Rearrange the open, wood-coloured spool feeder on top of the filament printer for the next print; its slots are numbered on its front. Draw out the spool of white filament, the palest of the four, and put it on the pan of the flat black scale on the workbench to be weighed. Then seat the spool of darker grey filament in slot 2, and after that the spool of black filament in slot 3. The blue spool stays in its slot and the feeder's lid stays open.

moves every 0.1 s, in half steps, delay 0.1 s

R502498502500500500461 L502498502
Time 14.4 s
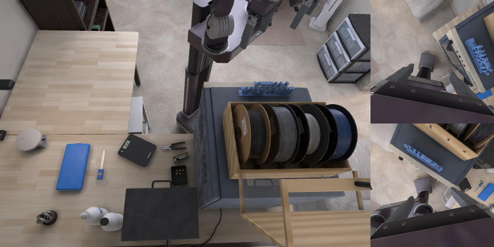C564 R565625399500600500433500426110e546585453 L620630434500600500433500426110e613595488

R507500497496502499500
R512500486492506497500
R523500471487512494500 L501500504
R531502456481518491500
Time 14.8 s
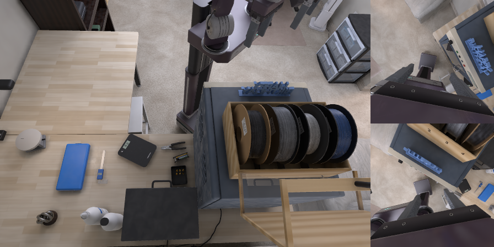C564 R566625397501600497431498428071e546585453 L620630434500600500433500426110e613596487

R539504447476520488500
R542504440472522487500
R544502436472524485500
R544502436470524485500
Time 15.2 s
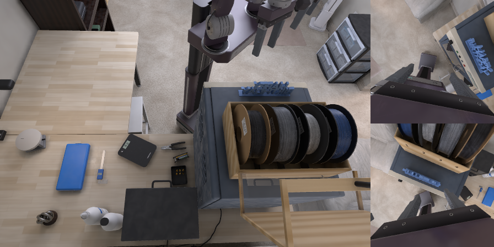C564 R574626385507598479420493440071e546585453 L620630434500600500433500426110e613596488

R544502436470524485500
R544500436470524485500
R542500436470524485500
R542500436470524487500
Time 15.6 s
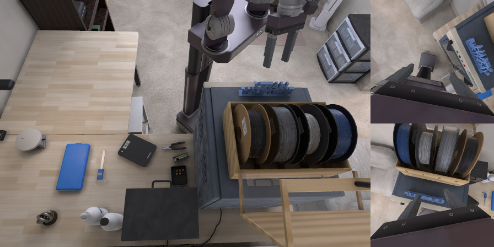C564 R583627371511591459410491457071e547585452 L620630434500600500433500426110e613596488

R542500436470524487500
R542500436470524487500
R541500436470524485500
R540498437470524485500
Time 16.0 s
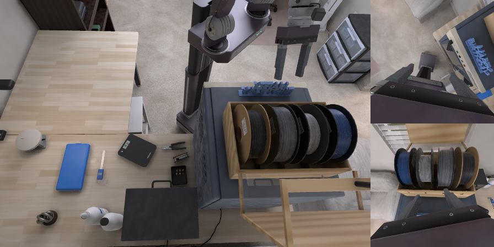C564 R592627357509579440403492475071e549585450 L620630434500600500433500426110e613595488

R537498443472524487500
R534498449474520488500
R529498460477516490500
R520498473483510493500
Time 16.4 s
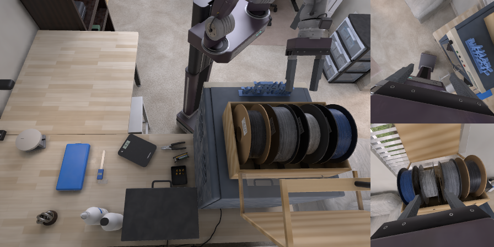C564 R599628345505567425400498492071e554586445 L620630434500600500433500426110e613595488

R512496486488506496500
hold
hold
hold
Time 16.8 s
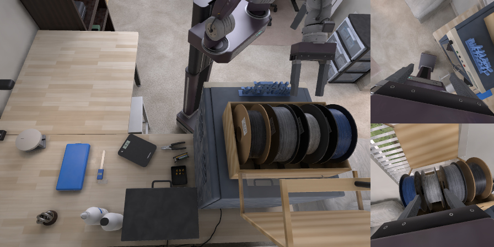C564 R601627341503562421400500496071e557587443 L620630434500600500433500426110e613595488

hold
hold
R499496506
hold
hold
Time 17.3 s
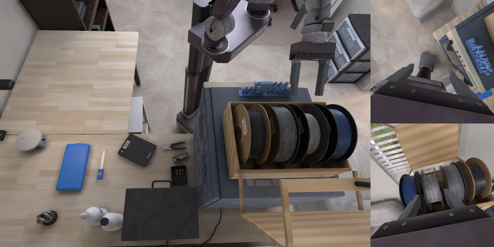C564 R601627342503561421400500496071e557587443 L620630434500600500433500426110e613596488

hold
R499508494
R499518482
R499526469
R500530464
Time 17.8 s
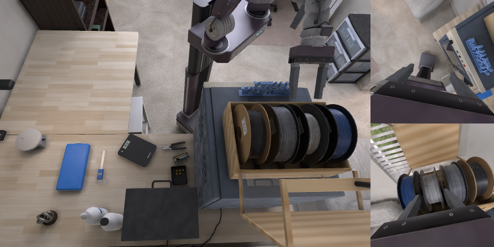C564 R601630339503561421400500496071e557587442 L620630435500600500433500426110e613596488

R502530464
R501526468
R502520474
R501514482
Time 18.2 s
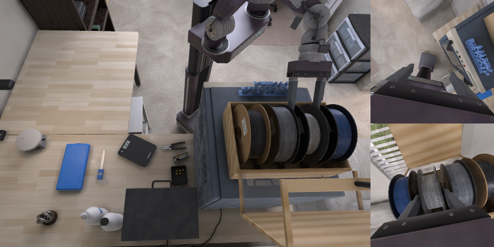C564 R601636331503562421400500496071e560589436 L620630434500600500433500426110e613595488

R499506494
hold
hold
hold
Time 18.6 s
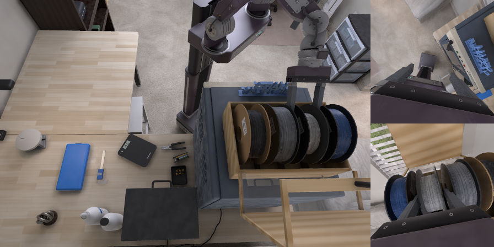C564 R601638329503561421400500496071e561590434 L620630434500600500433500426110e613595488

hold
R500498502500500500460
R500498502500500500460
R499498504500500500460
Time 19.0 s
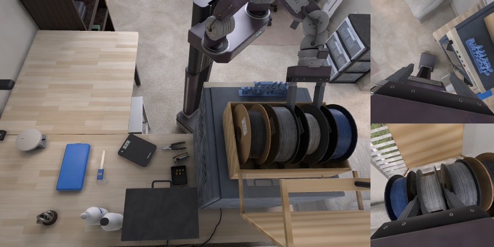C564 R601638329503562421400500496063e561590434 L620630434500600500433500426110e613596488

R499498504500500500490
R499498504500500500490
R499498504500500500490
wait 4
R499478506
R499456508
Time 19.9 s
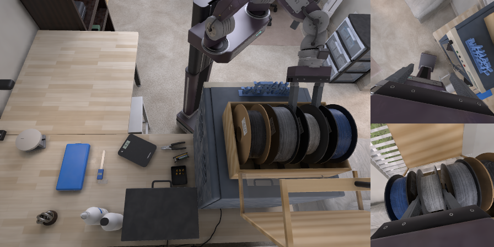C564 R601638329503562421400500496060e562590434 L620630434500600500433500426110e613596488

R500428510498500500490
R499408516496500499490
R500396526496500499490
R498396536 L499498508
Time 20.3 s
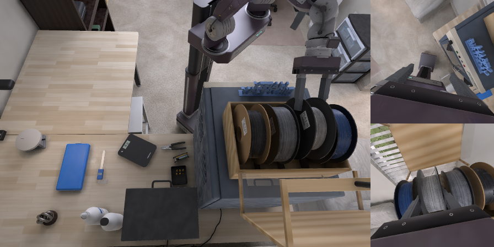C564 R601626330503563422400499496060e561590434 L620630434500600500433500426110e613595488

R498402550
R498406566
R498410579
R495412584
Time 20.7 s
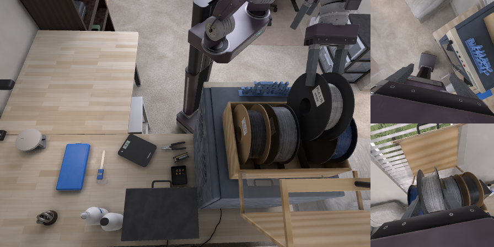C564 R601607340503563422400499496060e561589438 L620630434500600500433500426110e613595488

R482416586496502499500
R465422580496504499500
R432444558496510499500
R401468535494516499500
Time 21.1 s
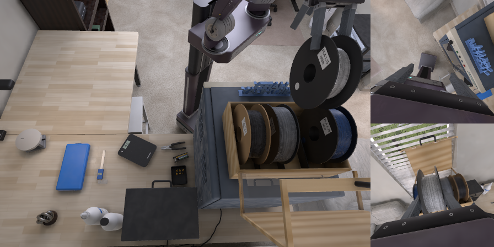C564 R597591356502563422400499497060e559587444 L620630434500600500433500426110e613596488

R382488518494520499500
R376496513496520499500
R375500509498520502500
R379502509497520504500
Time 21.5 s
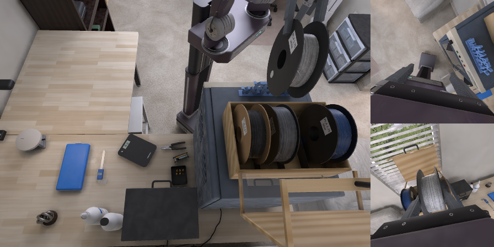C564 R575588361493561421400500509060e547585453 L620630434500600500433500426110e613596488

R381502510495522503500
R383500512496522501500
R381500512496520501500
R379500509495520503500
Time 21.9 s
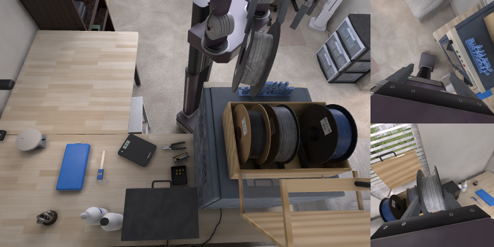C564 R550589361482560422403500523060e542585463 L620630434500600500433500426110e613596488

R377500509495522503500
R379500509497522504500
R379500507497522504500
R381502508495522503500
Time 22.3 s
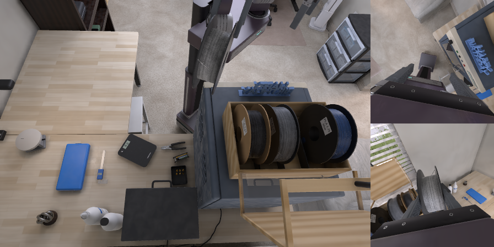C564 R525591363471559424407500536060e545585467 L619630434500600500433500426110e613596488

R381502510495522503500
R381500512495522503500
R379498509495522503500
R381500510495522503500
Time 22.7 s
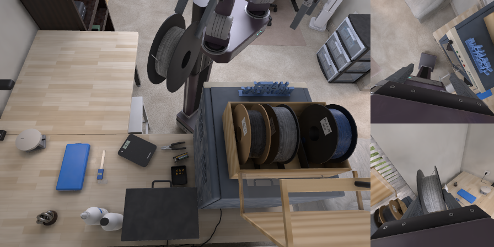C564 R501592364460557428412500548060e548585464 L620630434500600500433500426110e613595488

R391500509497520504500
R404498507497516504500
R428498507497512504500
R452496507495510503500
